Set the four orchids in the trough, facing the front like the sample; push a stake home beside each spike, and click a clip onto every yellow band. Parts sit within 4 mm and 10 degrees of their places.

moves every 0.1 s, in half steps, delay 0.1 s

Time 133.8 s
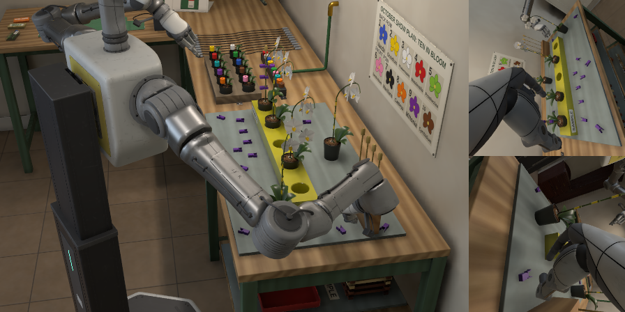C533 R569773594515581557405495532014t516529622i518572623m507547581r489544572e518713512 L452706752539586531438500578055t511498634i516400635m507453580r489456571e335678748

R519530504523454485500
R513526502519464491500
R507520500513474495500
R503512500
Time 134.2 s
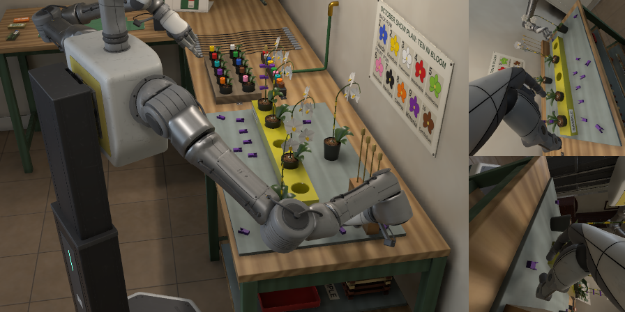C533 R572777596504571570400499506014t516529622i518572623m507547581r489544572e522717520 L453706752539586531438500578055t511498634i516400635m507453580r489456571e335678748

R500504500501496498500
hold
R498498499
hold
R497508498498500499500
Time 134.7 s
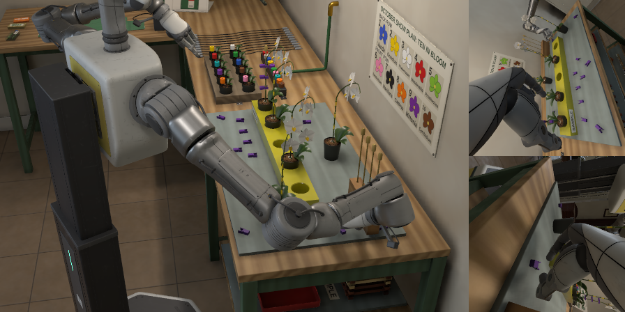C533 R572778596502570571400500503014t516529622i518572623m507547581r489544572e524718523 L452706752539586531438500578055t511498634i516400635m507453580r489456571e334678748

R497516498
R497522498497500500500
R498522499
R498518499
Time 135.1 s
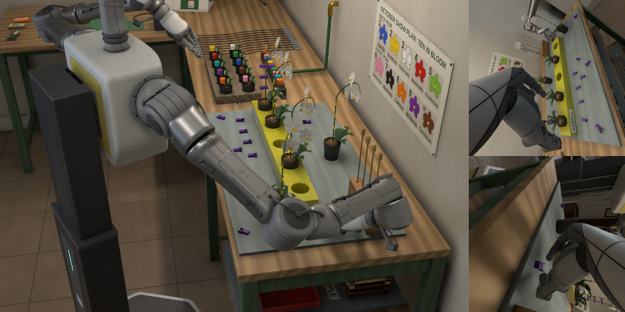C533 R571782596502571570400500502014t516529622i518572623m507547581r489544572e523720525 L452706752539586531438500578055t511498634i516400635m507453580r489456571e335678748

R498512499
hold
hold
hold
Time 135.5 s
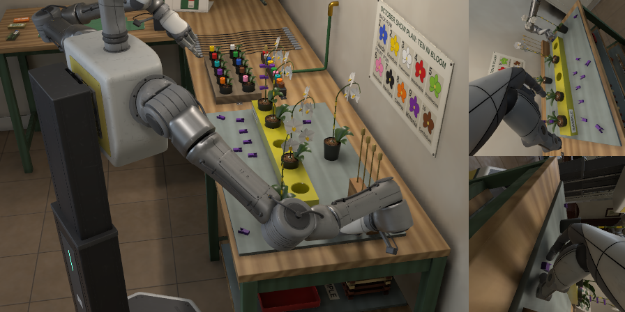C533 R572784595502571570400500502014t516529622i518572623m507547581r489544572e523720526 L452706752539586531438500578055t511498634i516400635m507453580r489456571e335678748

Ri500500501
Rt500502500i500499501
Rt501505500i501496501
Rt501506500i501495500
Rt501506500i501495500
Rt501506500i501494500
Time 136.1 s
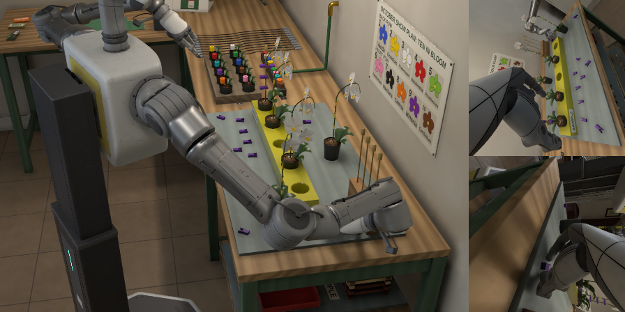C533 R571784595501571570400500502009t517534623i518571624m507547581r489544572e523720526 L452706752540586531438500578055t511498634i516400635m507453580r489456571e335678748

Rt501505500
R500502500t501506500i501494500
Rt501506500i501493499
Rt501505500i501493499
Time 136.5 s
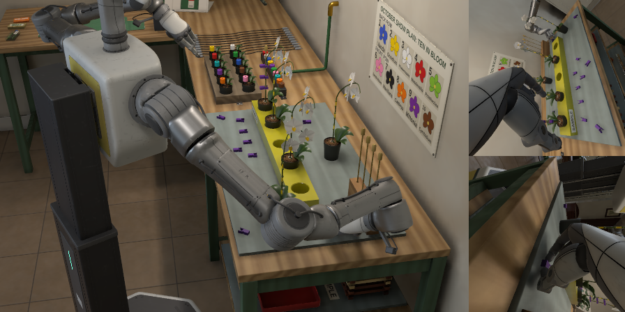C533 R571784595501571570400500502003t518540623i518570625m507547581r489544572e523720525 L452706752540586531438500578055t511498634i516400635m507453580r489456571e335678748

Rt500501499i500496498
Rt501511495i502487493m500500498r500500498
Rt502521489i505477487m500500496r500500497
R498500499t503528485i506472483r500500497
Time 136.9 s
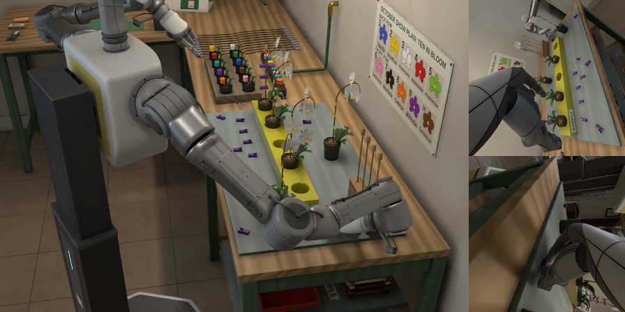C533 R571784595502571570400500502000t518542622i518568624m507547580r489544571e523720526 L452706752539586531438500578055t511498634i516400635m507453580r489456571e335678748

R497486498t503527486m500500497r500500497
R492470497t503527486i505474485m500500497r500500497
R475462494503506500500t502522490i504478489m500500497r500500497e484482457
R449464488506514499500t502516493i503483492m500500497r500500497
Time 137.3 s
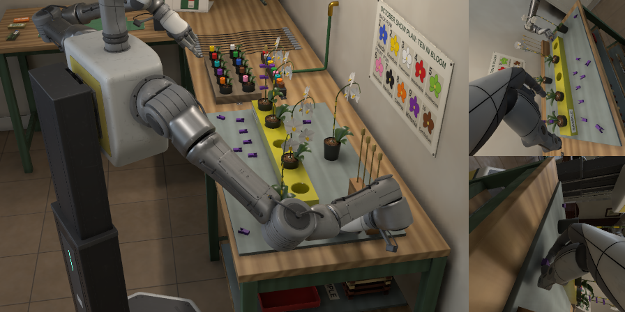C533 R571780596502571570400500503000t519544621i519566623m507547575r489544567e522718521 L453706752539586531438500578055t511498634i516400635m507453580r489456571e335678748

R416468480510518500500t502518491i503481490m500500497r500501497
R388468474513518502500t502521490i502478488m500500497r500501497
R372472470515518503500t503524488i501475486m500500497r500501497
R368474472515516503500t504526486i496475484m500500497e390472407
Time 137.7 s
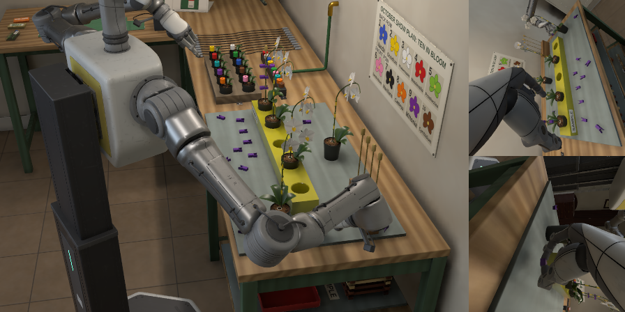C533 R556775592510568573401500514000t519544622i528565624m507547572r489544563e510716506 L452706752539586531438500579055t511498634i516400635m507453580r489456571e335678748

R367478474516516502500t504526486m500501497r500501498e389470418
R364484477516516502500t504526485e383472429
R365490480515514503500t504526486r500502499
R365494482512514504500t504526486
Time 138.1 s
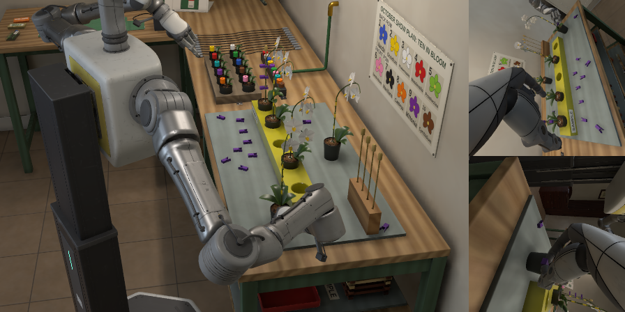C533 R529770587519561577404497526000t519544621i519566623m507548568r489546561e486709488 L452706752539586531438500578055t511498634i516400635m507453580r489456571e335678748

R370502493511514505500t504526486
R377512508508516506500t504524487i505476486e397494478
R405522530504518505500t503519491i504481490m500501499r499500499e429506493
R435526550498518506500t502514494i502486494m500501498
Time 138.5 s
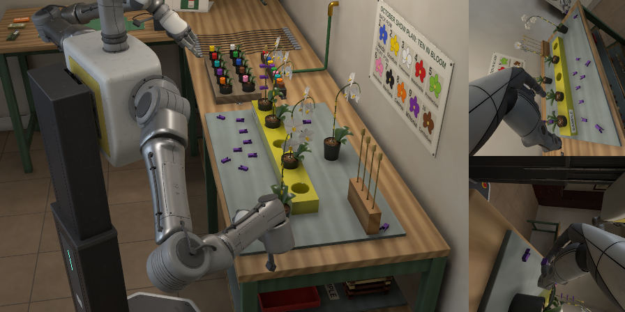C533 R503770586526556579407492537000t519544621i518566623m507548568r489547560e462706480 L452706752539586531438500578055t511498634i516400635m507453580r489456571e335678748

R471526568494518505500t502515494i500485493m500500499
R496524578489520505500t503518492i497482490
R512516580489520502500t503520490i503479489
R521510577487520501500t504523488i505477487m500500501r500500501e496582551
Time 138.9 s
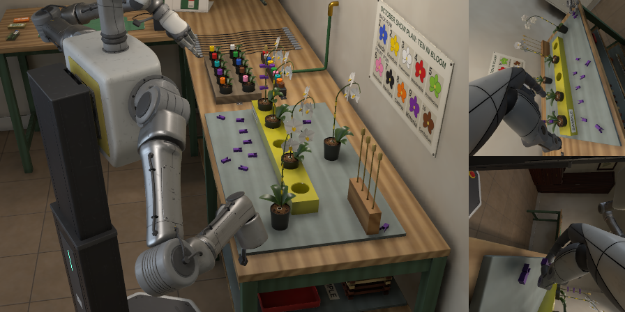C533 R495776599535560572414491550000t519544622i518567624m507549567r488547559e459714483 L452706752539586531438500578055t511498634i516400635m507453580r489456571e335678748

R527508579486520500500t504525486i505475485e476604571
R531508581486522500500t505526485i504473483e471616592
R535510582486522500500t504526486e473612606
R536510577486522500500t504526486i505474484
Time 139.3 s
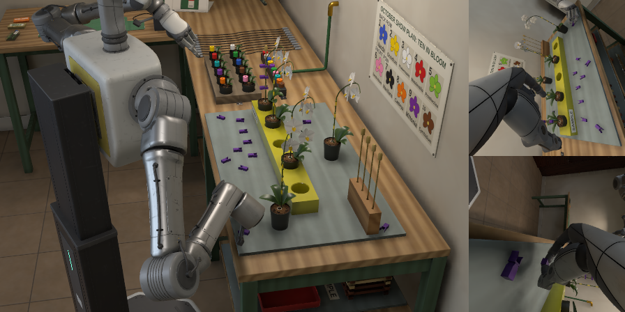C533 R500779616544566561422496562000t519544621i519566624m507549567r488547560e456734497 L452706752539586531438500578055t511498634i516400635m507453580r489456571e335678748

R527512556490518500500
R515518530493512500500
R506522509497506500500
R500522500t504524487i505476486
